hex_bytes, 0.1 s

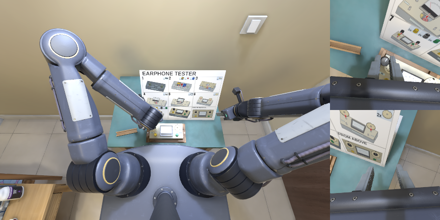R 304 659 323, -18 91 38, 91 0 41, 47. L -83 676 278, -14 94 33, 94 2 35, 18. Base. Head 0 63. Camera 1562, 0 89 45, 100 0 0

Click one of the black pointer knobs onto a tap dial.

80080080080080080093A7A084381881B82B780FFF800800800800800
